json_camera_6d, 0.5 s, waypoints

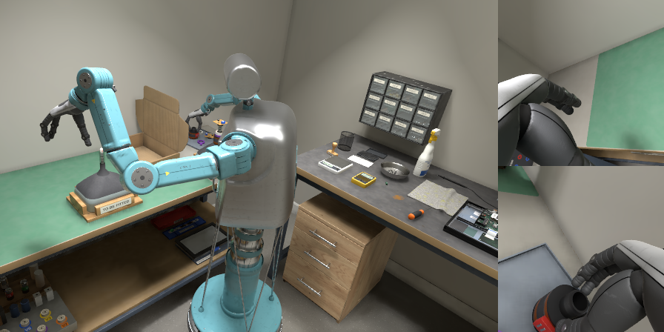R -331 -222 2152, -14 87 47, -94 -27 22, 43, tips 15 18 124, 24 76 125, 7 76 125. L -529 -79 1057, -12 88 47, 98 17 -6, 96, tips 15 12 123, 21 -106 124, 4 -106 125. Base. Camera 909, 12 -88 -47
{"right": {"position": [-0.331, -0.222, 2.152], "rotation": [-0.324, 0.405, -0.855, -0.935, -0.275, 0.224], "gripper": 0.043, "thumb": [0.015, 0.018, 0.124], "index": [0.024, 0.076, 0.125], "middle": [0.007, 0.076, 0.125]}, "left": {"position": [-0.529, -0.079, 1.057], "rotation": [0.132, -0.451, 0.883, 0.983, 0.172, -0.060], "gripper": 0.096, "thumb": [0.015, 0.012, 0.123], "index": [0.021, -0.106, 0.124], "middle": [0.004, -0.106, 0.125]}, "base": [0.000, 0.000, 0.000]}

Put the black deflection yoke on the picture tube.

{"right": {"position": [-0.331, -0.222, 2.152], "rotation": [-0.323, 0.406, -0.855, -0.935, -0.274, 0.224], "gripper": 0.032, "thumb": [0.015, 0.024, 0.124], "index": [0.024, 0.070, 0.125], "middle": [0.007, 0.070, 0.125]}, "left": {"position": [-0.529, -0.079, 1.057], "rotation": [0.132, -0.451, 0.883, 0.983, 0.172, -0.060], "gripper": 0.096, "thumb": [0.015, 0.012, 0.123], "index": [0.021, -0.106, 0.124], "middle": [0.004, -0.106, 0.125]}, "base": [0.000, 0.000, 0.000]}
